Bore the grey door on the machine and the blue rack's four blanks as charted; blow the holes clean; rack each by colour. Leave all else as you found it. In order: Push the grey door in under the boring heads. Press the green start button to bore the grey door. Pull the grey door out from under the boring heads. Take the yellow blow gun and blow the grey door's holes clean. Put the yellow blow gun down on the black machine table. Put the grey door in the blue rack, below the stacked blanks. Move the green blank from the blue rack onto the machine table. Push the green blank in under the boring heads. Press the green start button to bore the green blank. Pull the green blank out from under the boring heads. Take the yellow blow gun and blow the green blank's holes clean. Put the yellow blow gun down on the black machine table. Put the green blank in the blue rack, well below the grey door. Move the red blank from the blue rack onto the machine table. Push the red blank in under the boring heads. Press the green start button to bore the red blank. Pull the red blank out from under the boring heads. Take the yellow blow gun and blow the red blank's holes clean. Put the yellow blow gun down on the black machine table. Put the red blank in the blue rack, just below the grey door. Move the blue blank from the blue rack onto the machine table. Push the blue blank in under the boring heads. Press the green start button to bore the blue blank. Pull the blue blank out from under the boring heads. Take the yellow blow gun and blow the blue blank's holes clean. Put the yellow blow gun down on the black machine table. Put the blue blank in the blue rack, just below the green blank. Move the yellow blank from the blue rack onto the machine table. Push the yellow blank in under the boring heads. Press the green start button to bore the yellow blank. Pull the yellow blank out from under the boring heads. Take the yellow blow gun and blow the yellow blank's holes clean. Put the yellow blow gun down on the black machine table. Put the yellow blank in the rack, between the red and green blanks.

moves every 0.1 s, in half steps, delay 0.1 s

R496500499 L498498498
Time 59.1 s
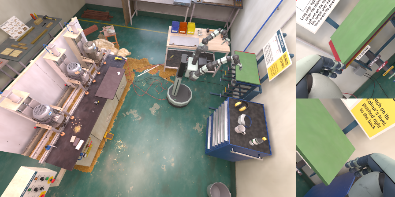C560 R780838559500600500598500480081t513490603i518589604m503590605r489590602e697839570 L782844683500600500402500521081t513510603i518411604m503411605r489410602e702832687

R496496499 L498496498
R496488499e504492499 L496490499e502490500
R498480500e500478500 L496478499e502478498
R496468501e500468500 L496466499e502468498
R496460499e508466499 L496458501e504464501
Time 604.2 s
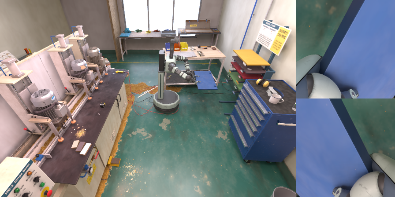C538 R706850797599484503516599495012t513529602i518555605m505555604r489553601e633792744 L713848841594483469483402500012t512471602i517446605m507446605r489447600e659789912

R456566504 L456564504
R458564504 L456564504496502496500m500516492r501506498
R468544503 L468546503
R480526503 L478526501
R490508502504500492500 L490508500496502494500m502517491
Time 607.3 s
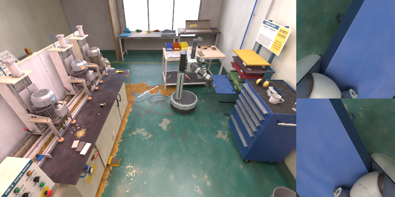C538 R785868788599485504515599497012t513530602i517555604m504555604r490554601e723802741 L792866831594485469484401501012t512471602i518446605m504446604r489447600e746799893

B554500501
B551500501
B547501501
B544501501
B540500501
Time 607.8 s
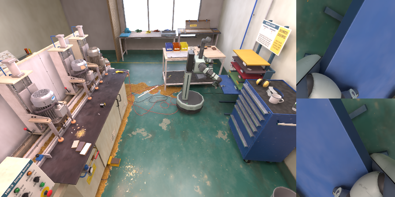C538 R814869785599485504515599497012t513530602i517555604m504555604r490554601e752802738 L820866828594485470485401501012t513471603i518446605m504446604r489446600e774799889

B534500501
B530501500
B525501500
B520500501
B514500501
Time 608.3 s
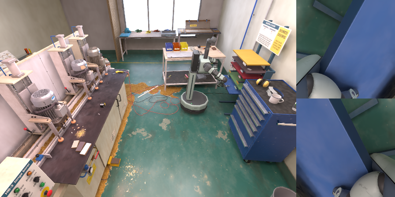C538 R832868783599485504515599497012t513530602i517555604m504555604r490554601e771802736 L839866826594485470485401501012t513471603i518446605m504446604r489447600e792799887

B508500500
hold
hold
hold
hold
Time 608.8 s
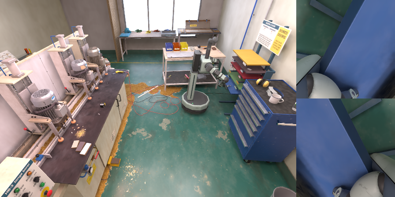C538 R836868783599485504515599497012t513530602i517555604m504555604r490554601e775802736 L842866826594485470484401501012t513471603i518446605m504446604r489447600e796799887

hold
hold
hold
R504494500500500500500 L504494500500500500500
R512496500 L512496500
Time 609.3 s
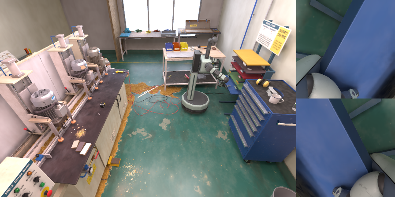C538 R836868783599485504515599497012t513530602i517555604m504555604r490554601e774802736 L842866826594485470484401501012t513471603i518446605m504446604r489446600e796799887

R528500499502500494500m499486493 L528500499498500494500
R544502496502500490500 L542504496t504474487i498530484m500517491r501505499
R556504494 L554506494
R560504494 L560506494
R560502492 L560504494498498494500
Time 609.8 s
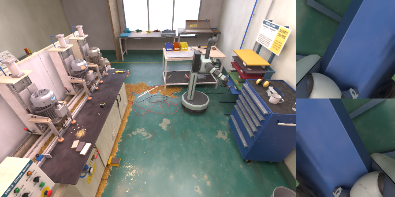C538 R845871782599487505513599496012t513530602i517555604m502554604r490554601e774803736 L852868825594487470486401500012t514471603i518446605m506446604r490447601e795800888

R554500492 L556502494
R544500494 L544500496
R532498497 L532498499
R524494497 L524496499
R520492495t502522490 L520494497
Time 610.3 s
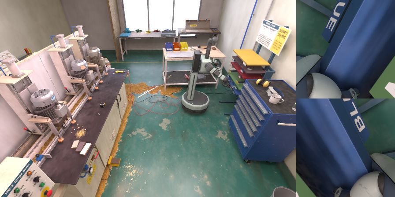C538 R859874780599487505513599496012t513530602i517555604m502554604r490554601e776805742 L865871824595487470486401500012t514471603i518446605m506446604r490447601e795803882

R516494495502500496500 L516494499498500498500
R510496498504500498500 L512494500498500502500
R506494498504500500500 L506494500498498502500
R506494498502500500500 L506494500500498502500t503473486r500506498
hold
